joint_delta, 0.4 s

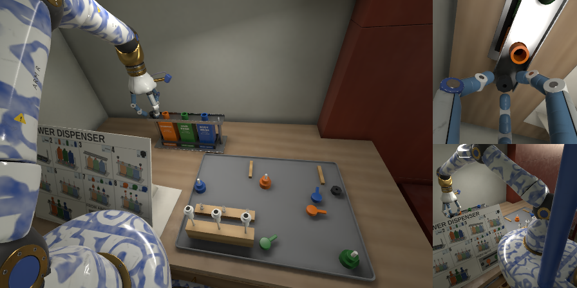R joints -18 52 -5 68 4 60 -160, 625 155 150, 0 0 -100, -99 13 0, 38, tips 0 -27 146, 23 14 147, -23 14 146. Torso joints 573. Base. Camera 65 -242 538, 71 21 -68, 20 -98 -9

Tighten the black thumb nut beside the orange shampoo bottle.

R501500504502496497486497t500502500i497498500m502499500 B500500500
